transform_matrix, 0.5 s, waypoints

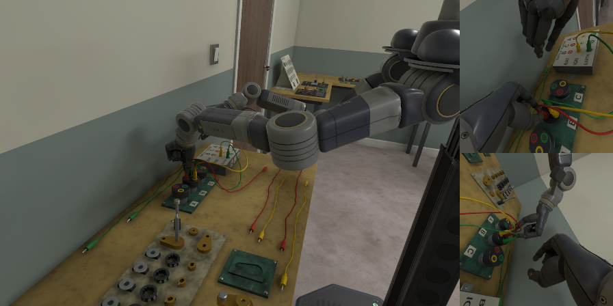R 667 18 959, 57 19 -80, 13 94 32, 8, tips 15 30 124, 15 63 126, 7 43 74, -10 40 66, -22 39 59. L 662 143 893, -3 -6 -100, -76 65 -1, 0, tips 15 -37 124, 16 -55 126, 6 -45 64, -10 -42 57, -21 -41 52. Base. Camera 268 914 1333, 28 -87 -40, -94 -33 6
right matrix: -0.813 0.135 0.567 0.667 0.291 0.937 0.195 0.018 -0.505 0.323 -0.800 0.959; gripper: 0.008; thumb: 0.015 0.030 0.124; index: 0.015 0.063 0.126; middle: 0.007 0.043 0.074; ring: -0.010 0.040 0.066; little: -0.022 0.039 0.059
left matrix: -0.653 -0.757 -0.034 0.662 -0.755 0.654 -0.060 0.143 0.067 -0.014 -0.998 0.893; gripper: 0.000; thumb: 0.015 -0.037 0.124; index: 0.016 -0.055 0.126; middle: 0.006 -0.045 0.064; ring: -0.010 -0.042 0.057; little: -0.021 -0.041 0.052
base: 0.000 0.000 0.000

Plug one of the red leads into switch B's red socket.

right matrix: -0.813 0.135 0.566 0.669 0.291 0.937 0.195 0.019 -0.504 0.323 -0.801 0.958; thumb: 0.016 0.030 0.124; little: -0.021 0.039 0.058
left matrix: -0.654 -0.755 -0.039 0.659 -0.753 0.656 -0.053 0.146 0.065 -0.005 -0.998 0.877; gripper: 0.001; thumb: 0.016 -0.044 0.122; index: 0.017 -0.047 0.123; middle: 0.006 -0.045 0.065; little: -0.021 -0.040 0.053
base: -0.001 0.000 0.000
